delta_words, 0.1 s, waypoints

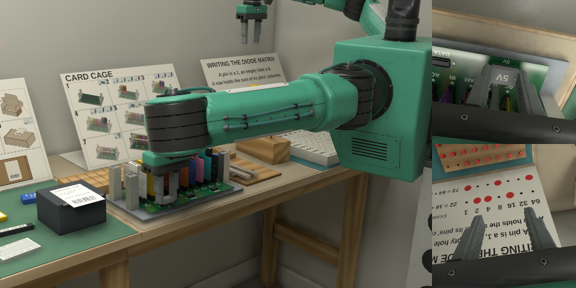R 129 202 1941, 1 100 0, -74 1 -68, 50. L -104 511 1223, 0 100 0, -74 0 -68, 30. Base. Camera 549, 1 29 96, 100 -3 0

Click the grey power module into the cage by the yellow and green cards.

R left 1 tipaway 0 L left 2 down 4 away 1 tipaway 0 close 30 B500500500
